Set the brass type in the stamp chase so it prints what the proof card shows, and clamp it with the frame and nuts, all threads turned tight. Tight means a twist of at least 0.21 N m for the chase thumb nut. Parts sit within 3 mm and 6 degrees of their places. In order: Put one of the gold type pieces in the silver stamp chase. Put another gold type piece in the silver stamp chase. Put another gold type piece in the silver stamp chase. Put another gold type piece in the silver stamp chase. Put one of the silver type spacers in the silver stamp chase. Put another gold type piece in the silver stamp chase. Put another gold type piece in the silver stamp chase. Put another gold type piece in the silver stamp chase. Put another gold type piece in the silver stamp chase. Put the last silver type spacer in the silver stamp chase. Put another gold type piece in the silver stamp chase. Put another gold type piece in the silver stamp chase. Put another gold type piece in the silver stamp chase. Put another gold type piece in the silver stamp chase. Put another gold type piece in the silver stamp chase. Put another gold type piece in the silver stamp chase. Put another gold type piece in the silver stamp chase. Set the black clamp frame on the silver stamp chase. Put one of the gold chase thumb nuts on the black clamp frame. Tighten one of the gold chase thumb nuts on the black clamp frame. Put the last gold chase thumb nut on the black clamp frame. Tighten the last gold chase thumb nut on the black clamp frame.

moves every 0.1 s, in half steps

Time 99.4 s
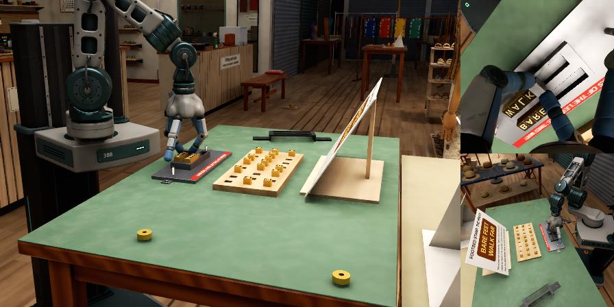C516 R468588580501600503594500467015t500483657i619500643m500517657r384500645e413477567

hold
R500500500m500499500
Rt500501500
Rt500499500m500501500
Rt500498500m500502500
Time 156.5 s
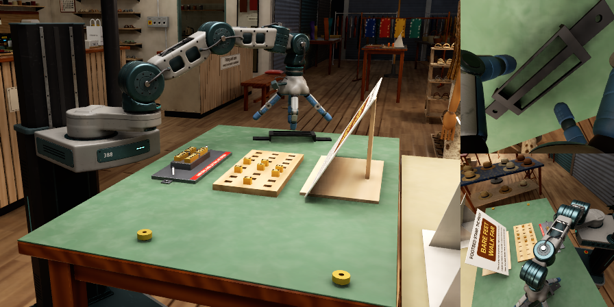C516 R553585655499600500504500600076t500453658i624500638m500547657r376500638e489514623

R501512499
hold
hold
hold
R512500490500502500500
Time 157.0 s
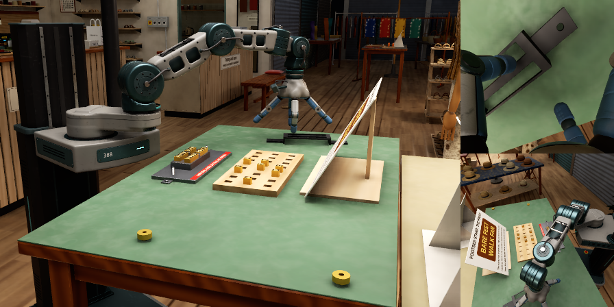C516 R553587655500600500504500600076t500453658i624500638m500547657r376500638e489514623

R526500478500504500500
R540500466500506500500
R545500463500508500500
R537500469
R525502479499504499500
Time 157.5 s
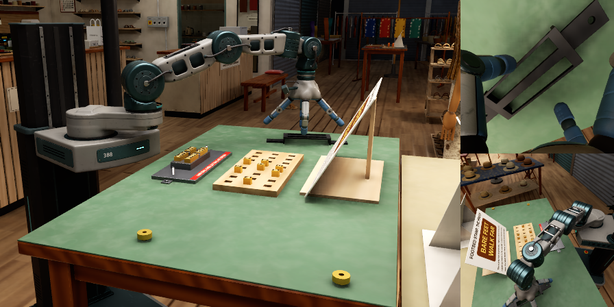C516 R561587647499600500509500600076t500453658i624500638m500547657r376500638e495521622

R511500491
hold
hold
R500500500
hold
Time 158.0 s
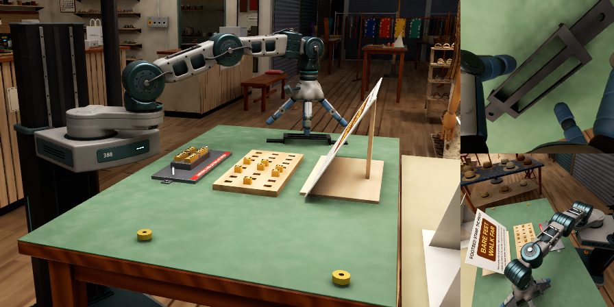C516 R563587646500600500510500599076t500453658i624500638m500547657r376500638e495522622

R501508499t500503499m500496499
R503522497500502500500t500506499i498500502m500491499r502500502
R503530497t500502500i499500500m500497500r501500500
R501528499500502500500m500501501
R500520500t500504501i501500499m500497501r499500499
